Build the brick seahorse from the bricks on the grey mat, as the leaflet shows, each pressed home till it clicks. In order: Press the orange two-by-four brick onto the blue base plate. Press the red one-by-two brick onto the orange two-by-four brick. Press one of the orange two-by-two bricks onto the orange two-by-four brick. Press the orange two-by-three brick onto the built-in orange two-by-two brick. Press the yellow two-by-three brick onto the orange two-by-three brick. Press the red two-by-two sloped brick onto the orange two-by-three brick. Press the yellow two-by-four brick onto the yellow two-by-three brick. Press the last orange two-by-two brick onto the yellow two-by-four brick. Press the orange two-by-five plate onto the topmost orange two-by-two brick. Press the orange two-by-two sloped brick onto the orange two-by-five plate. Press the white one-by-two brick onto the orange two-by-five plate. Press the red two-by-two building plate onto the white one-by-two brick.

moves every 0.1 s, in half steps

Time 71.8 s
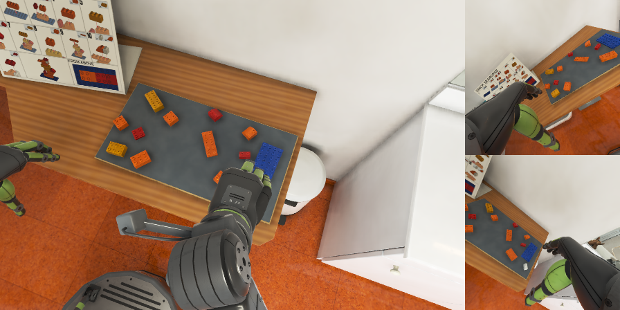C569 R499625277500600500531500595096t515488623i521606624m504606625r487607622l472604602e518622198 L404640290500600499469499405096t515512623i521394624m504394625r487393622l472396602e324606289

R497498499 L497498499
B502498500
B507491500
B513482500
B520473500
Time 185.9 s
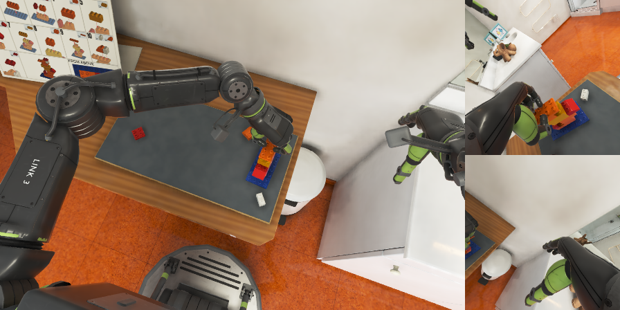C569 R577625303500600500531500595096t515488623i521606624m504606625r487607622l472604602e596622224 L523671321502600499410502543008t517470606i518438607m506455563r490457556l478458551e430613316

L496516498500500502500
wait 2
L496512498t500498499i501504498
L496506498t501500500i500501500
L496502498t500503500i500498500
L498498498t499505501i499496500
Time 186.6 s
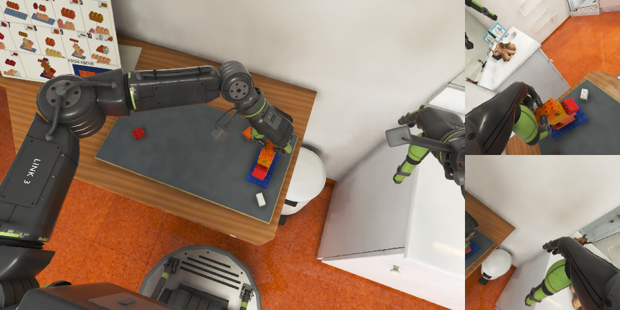C569 R578625303500600500531500595096t515488623i521606624m504606625r487607622l472604602e596622224 L523671321501600499410501543009t517470606i518438607m506455563r490457556l478458551e430613316

L498494500t499511501i499488500m500501503r500501502l500501501
L496490500t497512501i498485501m500502506r500502504l501503503
L496478500500492500500t499509500i499492501m500502507r500501503l500502505
L494466504500482500500t500502499m500500506r500501506l500501503
L487466519502462500500i500501500m500500505l500500502e476456502
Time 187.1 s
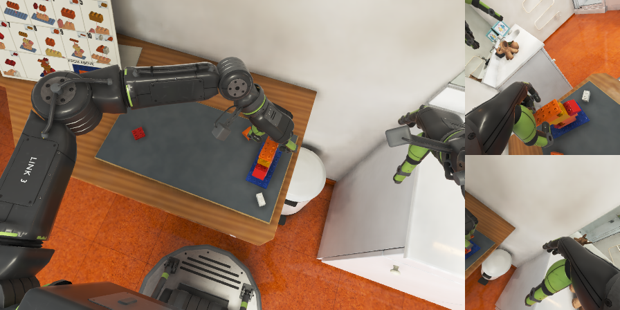C569 R577625303500600500531500595096t515488623i521606624m504606625r487607622l472604602e596622224 L522667322500600499407501538028t516483607i516424608m506457571r490459561l478461555e428610317

L481478534502442500500r500501505l501500502e464442499
L475494544500430500500t500499500r500500502e472440496
L476510546500428500500r500500502l500500502e485440491
L476524548500428500500r500500501l500500502
L474534548500428500500
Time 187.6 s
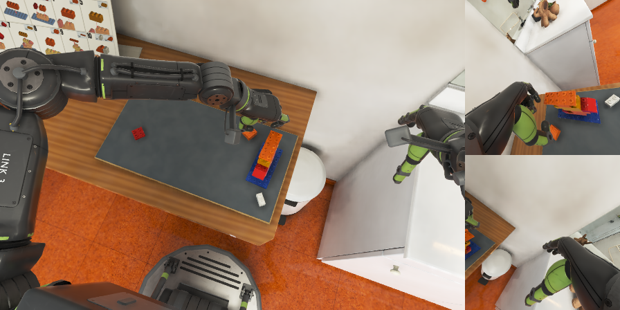C569 R577625303500600500531500595096t515488623i521606624m504606625r487607622l472604602e596622224 L517668334500600500402500478026t516482606i516424608m506457574r490460566l478461558e423594315

L474548546500430500500l500500501e519480492
L477556544500438500500e512526505
L483562533500456500500e511550511
L488556523500476498500e511546509
L493542511500490500500e508528503
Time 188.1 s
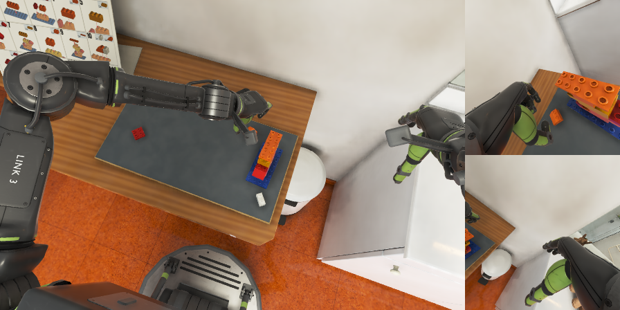C569 R577625303500600500531500595096t515488623i521606624m504606625r487607622l472604602e596622224 L512683344500600499423499436026t516482606i516424608m506457574r490460566l478461559e426599316

L496528502
L498512498
hold
hold
hold
Lt501501501i500499502
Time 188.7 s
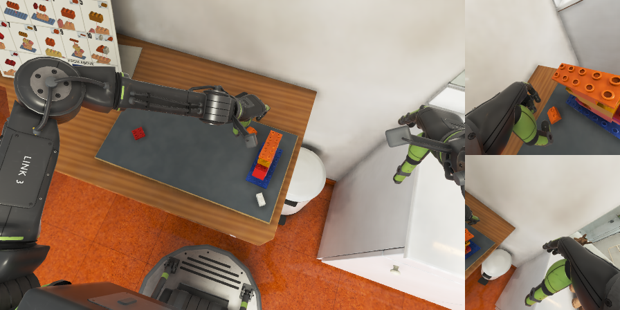C569 R577625303500600500531500595096t515488623i521606624m504606625r487607622l472604602e596622224 L512687344499600499424499435026t516482606i516424608m506457574r490460566l478461559e427601316

Lt502505508i499493510
Lt503514516i498482516
Lt498524515i499477513
Lt499524507i501483505
Li501492500
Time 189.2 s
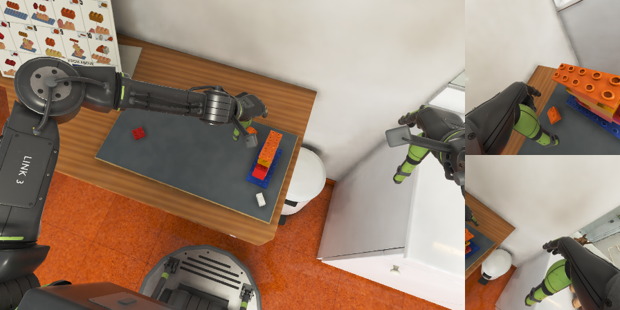C569 R577625303500600500531500595096t515488623i521606624m504606625r487607622l472604602e596622224 L512687344499600499424499435066t517509624i515397625m506457574r490460566l478461559e427601316

Lt499506499i501496499
Li500497499
hold
hold
L500502498502500498500t500484501i500511501
L500508500502498498500
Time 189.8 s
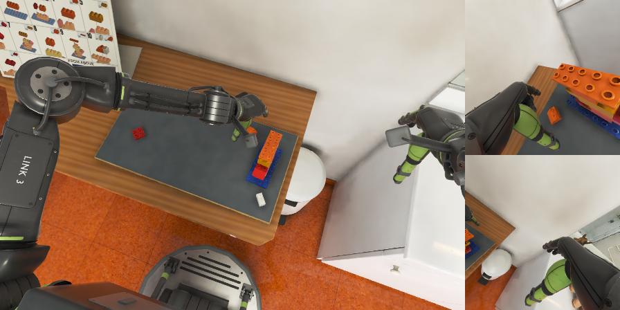C569 R577625303500600500531500595096t515488623i521606624m504606625r487607622l472604602e596622224 L512687344500600500424500435065t516507624i515398625m506457574r490460566l478461559e427601316

L500512500t500487500i500514500
L500514500t500488500i500513500e502526504
L500522498t500486500i500514500e496536504
L496526498t500497500i500505500
L496526498t500495500i500505500m500500499r500500499l501500500
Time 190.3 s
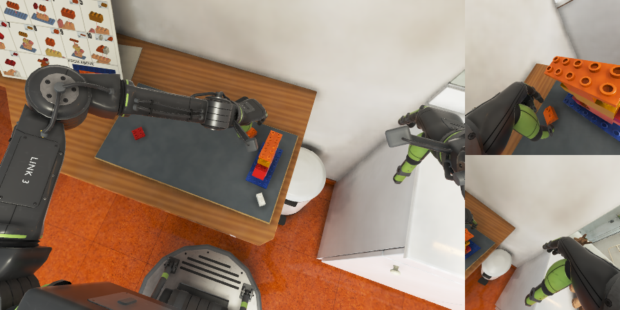C569 R577625303500600500531500595096t515488623i521606624m504606625r487607622l472604602e596622224 L512693344500600500424500435033t516486624i515419625m506457574r490460566l478461559e427608317

L498522500i500505500m500500501r500500499
L498518498t500497500m500500501r499500500
L498510498t500501500i500500501r500500501
Lt500496500i500504500m500500499r500500499
Lt500498500i500502500m500499500r501500500
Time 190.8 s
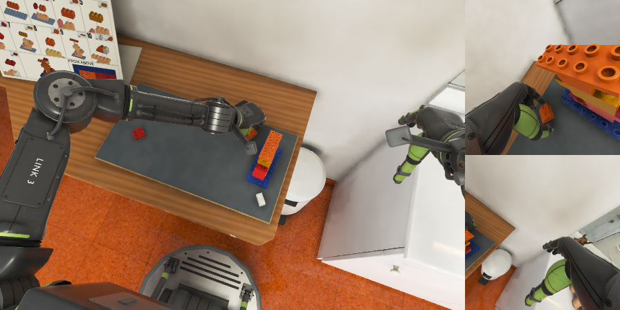C569 R577625303500600500531500595096t515488623i521606624m504606625r487607622l472604602e596622224 L512697345500600500424500435029t515484625i515424626m506457574r490460566l479461559e427611317

Lt500496499i500505499m500500499
Lt499500500i500499500m500500501
Lt499496500i499504500
L498500500i500504500r499500500
L498502500t500495500
Lt500496500i500504500
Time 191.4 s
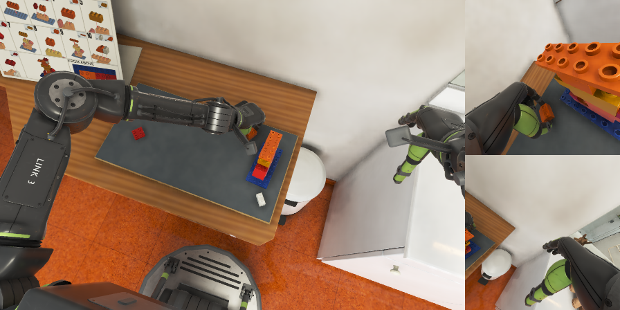C569 R577625303500600500531500595096t515488623i521606624m504606625r487607622l472604602e596622224 L512697345500600500424500435018t515477624i515430625m506457575r490460566l479461559e428611317

L498498498t500496500i500504500
Lt500496500i500504500
Lt500497499m500500499
Lt501491498i501509498m500500497r500499498l500500499
L498496498t501485496i502515496r500500497l500500497
L498490498t501484496i502516495m500500497r500500497l501500497
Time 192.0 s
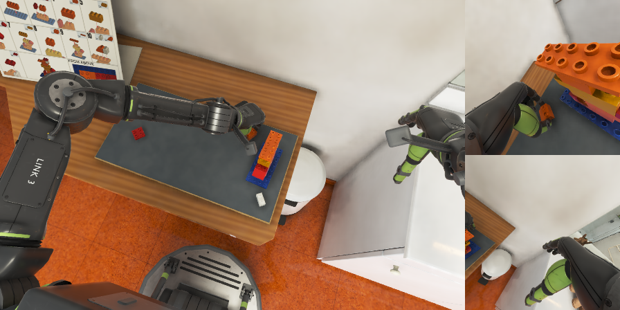C569 R577625303500600500531500595096t515488623i521606624m504606625r487607622l472604602e596622224 L512697345500600500424500435014t515474624i515433625m506457572r490460564l479461557e428611317

L498482498t501483496i502517495m500500497r500500497
L498472498m500500497r500500497l501499498
L498466498m500500497l500500498
L498464500t502483495m500500497r500500497l500500498
L498470498m500500497l500500498
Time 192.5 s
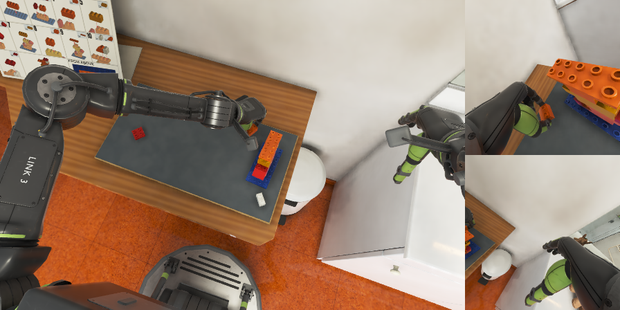C569 R577625303500600500531500595096t515488623i521606624m504606625r487607622l472604602e596622224 L512690345500600500424500435014t515474624i515433625m507457567r490460560l479461554e426607317

L498482498m500500497r500499497l500499498
L498492498
Lm500499498l500499499
Lm500499498r500499499l500499499
L498494498
L498476496500504498500e496482498
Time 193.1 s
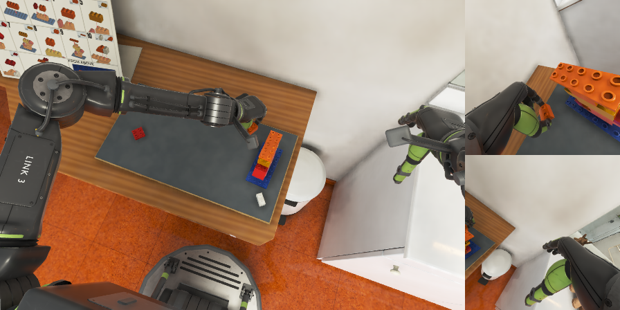C569 R577625303500600500531500595096t515488623i521606624m504606625r487607622l472604602e596622224 L512688344500600500424500435015t515474624i515433625m507456563r490459557l478459551e426606317

L500452494500510498500r500499499l500499499e490468497
L503428484500528500500e486458495
L508412471500546500500
L513410461500560500500
L516420453500566500500
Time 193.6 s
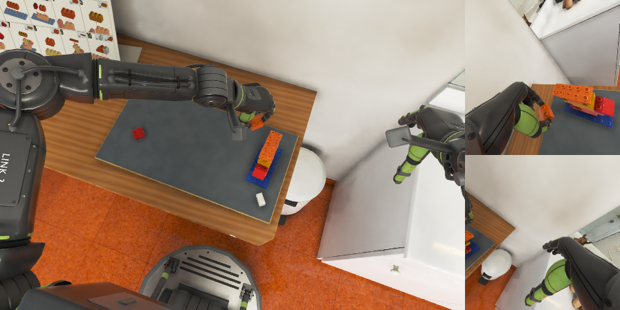C569 R577625303500600500531500595096t515488623i521606624m504606625r487607622l472604602e596622224 L515668338500600500406500467015t515474624i515433625m507456563r490458556l478458551e421597316

L518434448498570500500
L520446444498574500500
L520462444498574500500
L520476444498570500500e540534501
L516498453498554500500e536526497
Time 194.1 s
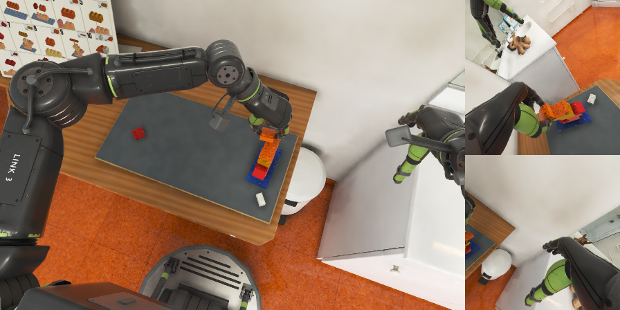C569 R578625303500600500531500595096t515488623i521606624m504606625r487607622l472604602e596622224 L521657324500600499405501531015t515474624i515433625m507456563r490458556l478458551e425605317

L511516465500536498500e528522498
L504528480500520500500
L499524492
L498518498
L498508498
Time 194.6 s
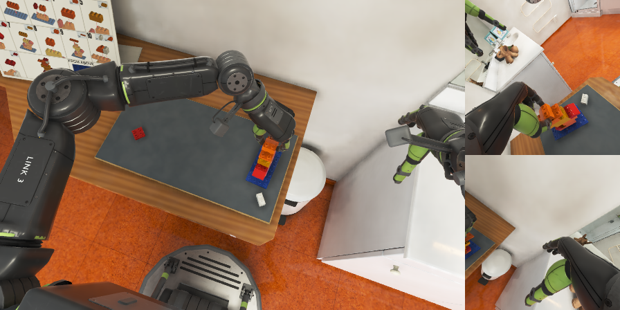C569 R577625303500600500531500595096t515488623i521606624m504606625r487607622l472604602e596622224 L522663320500600498409501542015t515474624i515433625m507456563r490458556l478458551e429609316

L498502498t500483495m500499500r499499500
hold
hold
hold
hold
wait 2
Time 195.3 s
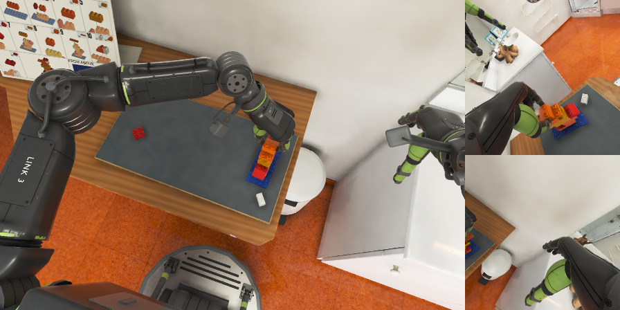C569 R577625303500600500531500595096t515488623i521606624m504606625r487607622l472604602e596622224 L522663320500600499409501542015t514474624i515433625m507455563r489457556l478458550e429610316

L496498498500498498500
L496500498
L496502498498498498500
hold
L498502500
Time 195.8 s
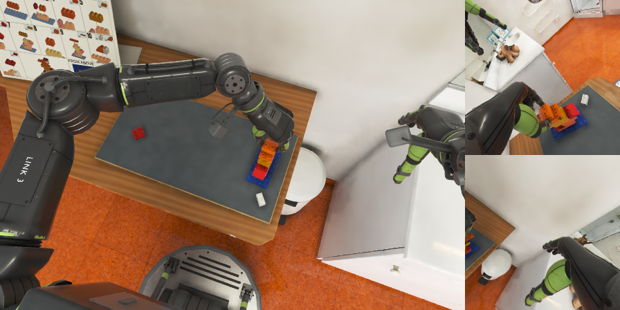C569 R577625303500600500531500595096t515488623i521606624m504606625r487607622l472604602e596622224 L522664320501600497409502541015t514474624i515433625m507455563r489457556l478458550e428610317

L498502500
L498502498t502483496
hold
hold
hold
hold
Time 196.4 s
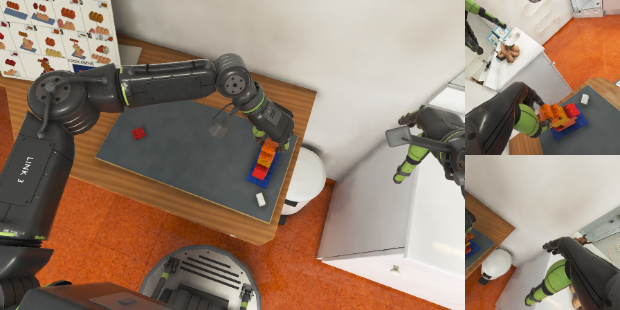C569 R577625303500600500531500595096t515488623i521606624m504606625r487607622l472604602e596622224 L522664320501600498409502541015t514474624i515433625m507455563r489457556l478458550e428611317

L496506498t503480494i504520494
L496514498t503479494
L496520498
L496522500i502521493
L496520498
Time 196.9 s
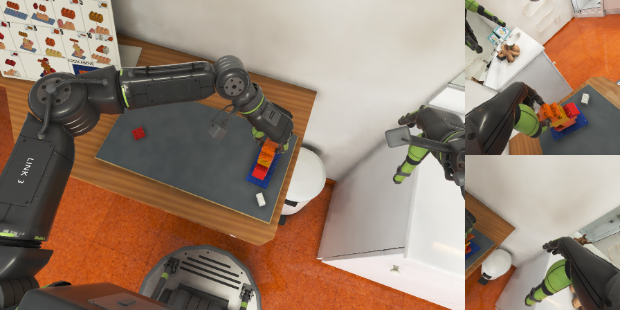C569 R577625303500600500531500595096t515488623i521606624m504606625r487607622l472604602e596622224 L522666320502600498409503541015t515473624i516433625m507455563r489457556l478458550e428612317

hold
hold
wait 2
L496512498t501489498i501510498
L496506498t500499500i500501500
L496502500t500502500i500498500
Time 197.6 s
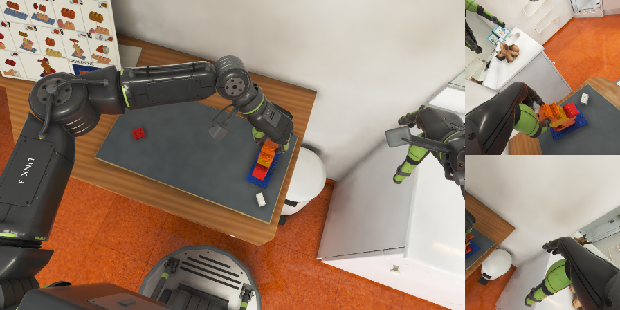C569 R578625303500600500531500595096t515488623i521606624m504606625r487607622l472604602e596622224 L522666320501600497409502541017t514475624i515432625m507455563r489457556l478458550e428612317

L498496500t500504500i500496500
L498492498t500507500i500494500m500501503r500501502l500501501
L498486498i500494500m500501506r500500504l501503503
L496470498t501503500i500497500m500500506r500502505l501501504
L496454496500496500500t501501500m500500506r500501503l500500505
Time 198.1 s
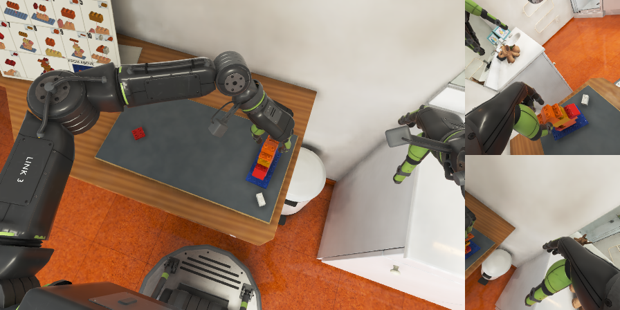C569 R577625303500600500531500595096t515488623i521606624m504606625r487607622l472604602e596622224 L522662320501600497409502541026t514481624i515425625m507455569r490459561l478460554e428611317

L495454490502470500500m500501505r501503504l500501505e482448499
L493464483502444500500m500501504e468426497
L490478475500434500500r500501503l501501503e473410488
L490490473500436500500e492404479
L492496475500440500500e510404469
